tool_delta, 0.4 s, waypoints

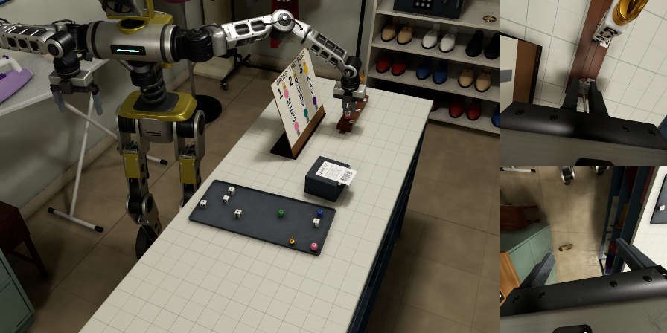R -536 781 1222, 0 100 0, 98 0 -18, 110. L 340 1044 1562, 7 98 16, 93 0 -36, 17. Base. Camera 1113, -2 64 77, 100 4 0

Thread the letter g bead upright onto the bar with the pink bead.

R500500500 L500500500500500500511
